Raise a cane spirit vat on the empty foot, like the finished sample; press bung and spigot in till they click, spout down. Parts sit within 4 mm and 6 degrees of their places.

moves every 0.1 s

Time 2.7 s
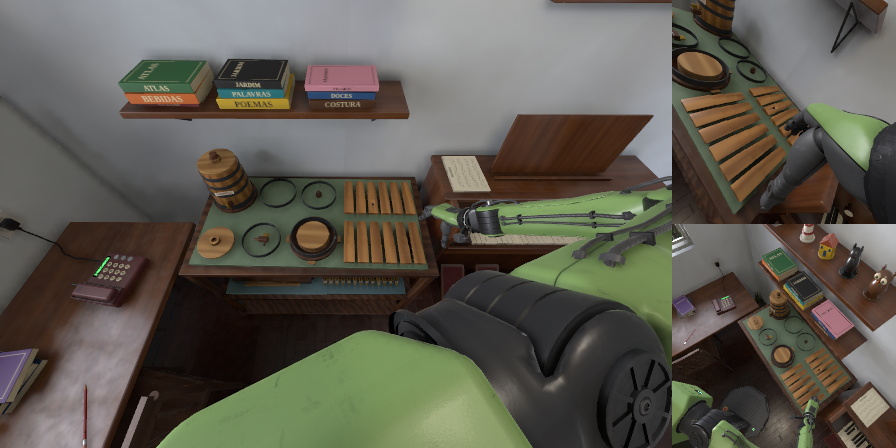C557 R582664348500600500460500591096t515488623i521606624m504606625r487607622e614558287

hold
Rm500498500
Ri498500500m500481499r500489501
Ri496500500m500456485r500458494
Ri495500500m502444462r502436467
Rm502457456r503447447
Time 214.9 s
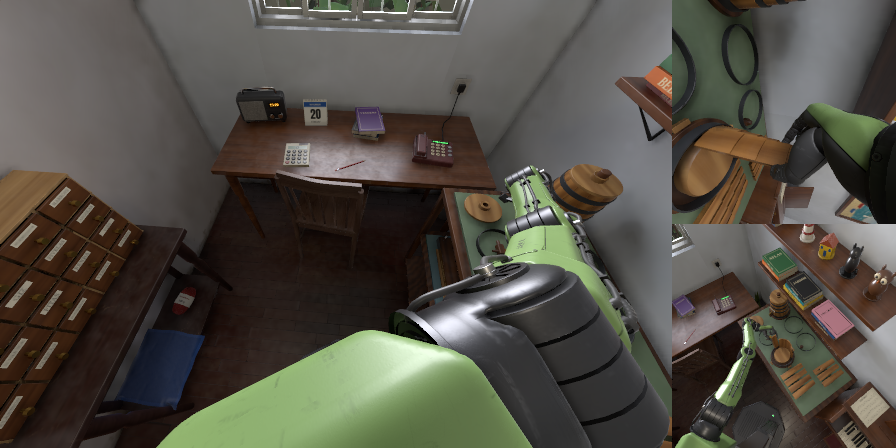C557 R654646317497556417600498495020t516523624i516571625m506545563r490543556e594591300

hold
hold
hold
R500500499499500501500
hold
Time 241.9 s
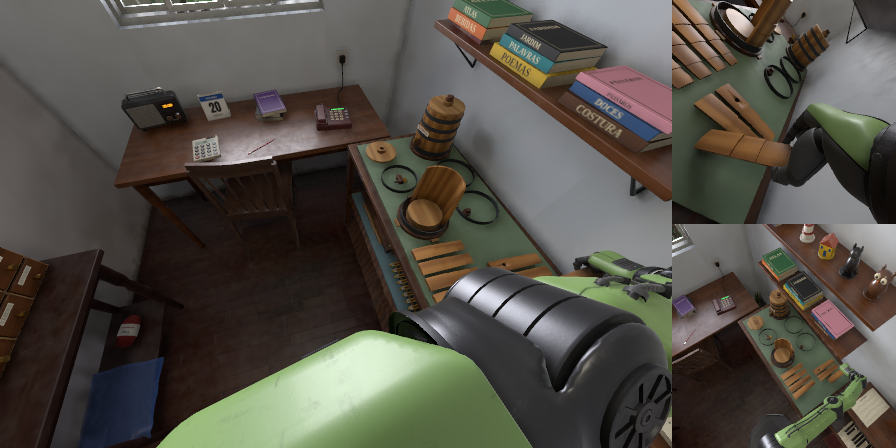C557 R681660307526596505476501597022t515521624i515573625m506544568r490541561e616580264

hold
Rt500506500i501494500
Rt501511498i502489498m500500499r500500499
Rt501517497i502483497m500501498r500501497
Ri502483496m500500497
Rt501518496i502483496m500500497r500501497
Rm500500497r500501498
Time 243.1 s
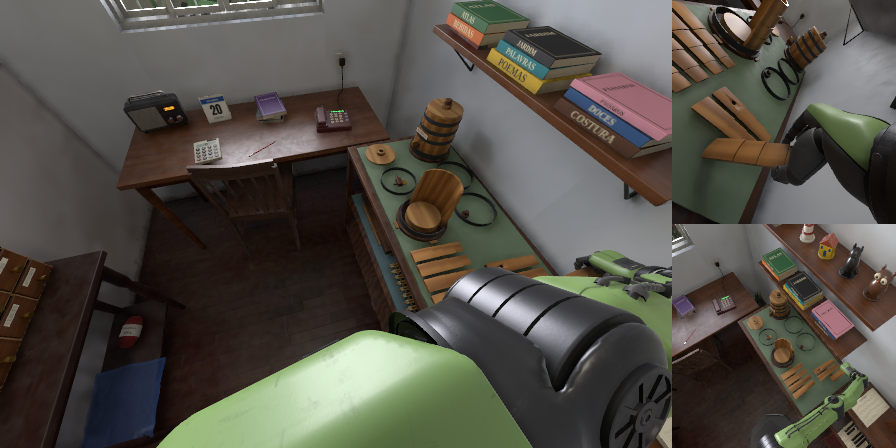C557 R681660307526596505476501597021t515522624i515571625m506545563r490543556e616580264

R499474499e500477501
R499478499e500478500
R499486500e500484499
hold
hold
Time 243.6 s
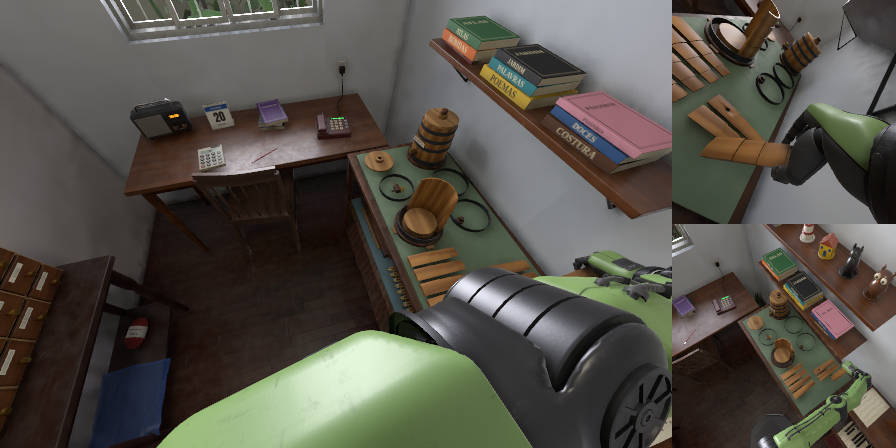C557 R681660307526596505476501597021t514522624i515571625m506545563r490543556e616580264

hold
hold
hold
hold
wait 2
R492502501500498502500
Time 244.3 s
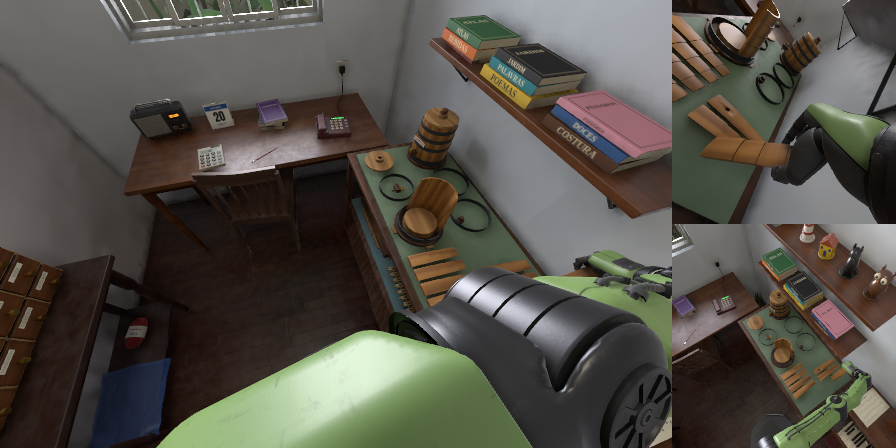C557 R681660307526596505476501597021t514522624i515571625m506545563r490543556e616580264

R484505503499495504500
R474508506499491506500
R465510509499489508500
R458510512500488510500t503517496
R453509516500488511500
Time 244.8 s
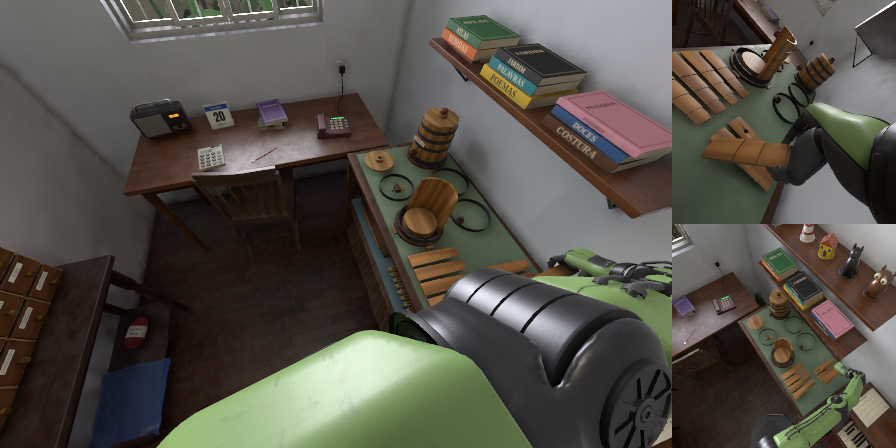C557 R665665311512599508460498592021t514522624i515571625m506545563r490543556e616578263

R452506519500488510500
R453503522500488509500
R453499524501489508500
R453496524501489508500
R454493525501488507500
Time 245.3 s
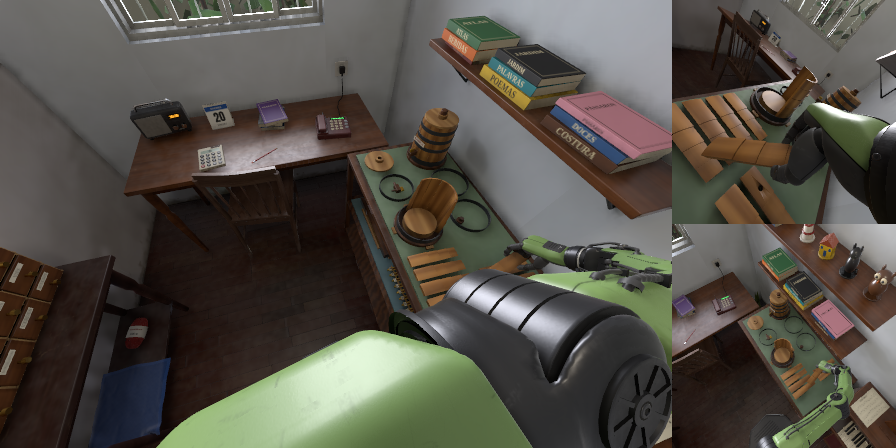C557 R638667324494599509442489581021t516522624i515571625m506545563r490543556e617574267

R454491525502488507500
R455488525502487506500
R456485524502487506500
R456482523502487506500
R457479523502486505500
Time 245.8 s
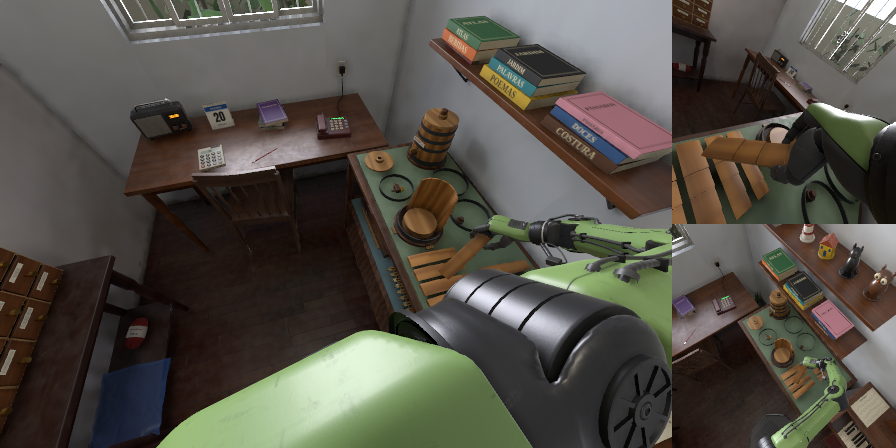C557 R613660337481598510426479564021t516522624i515571625m506545563r490543556e617568275

R460475524502486504500
R462471524502486504500
R466467525502485503500
R470464525502485502500
R473460524502486501500
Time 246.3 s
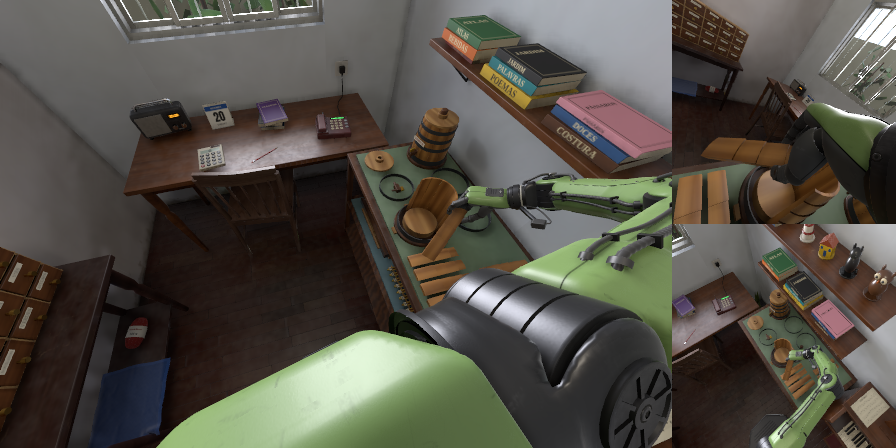C557 R593643351474596507413473541021t516522624i515571625m506545563r490543556e614557289

R476457523502486501500
R477456520502486501500t500517496
R478455518502485501500
R480453515502484501500
R482452512502484501500
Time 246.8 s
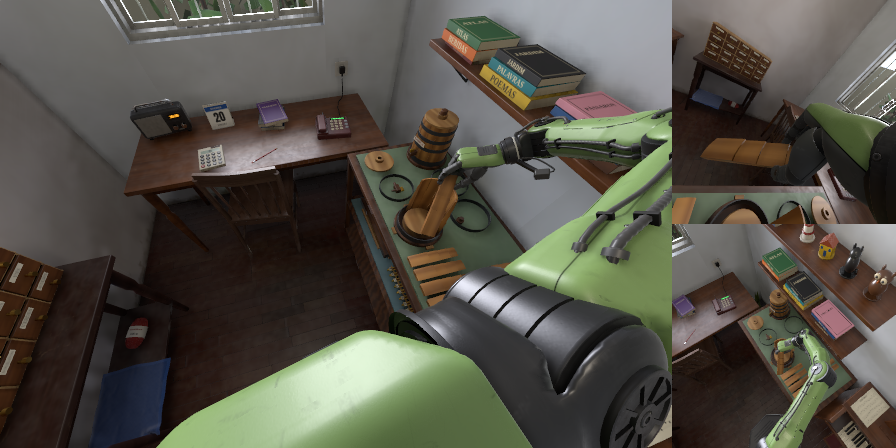C557 R581620362472596504405472514021t515522624i515571625m506545563r490543556e607543301

R484454507502484501500
R487458504502485501500
R491464501502488502500
R494470499501490502500
R496478499501492501500
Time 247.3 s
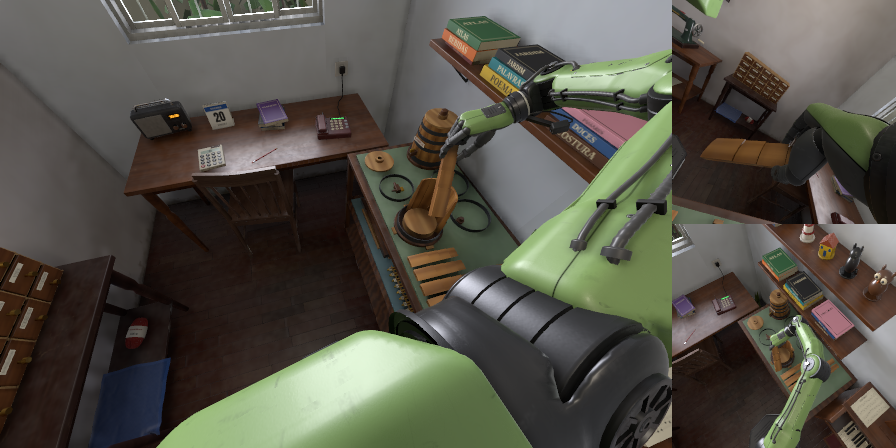C557 R575598364470595500405470488021t514522624i515571625m506545563r490543556e601532306

R497484499501494501500
R498491499501496501500
R499495499
hold
Rt503517496
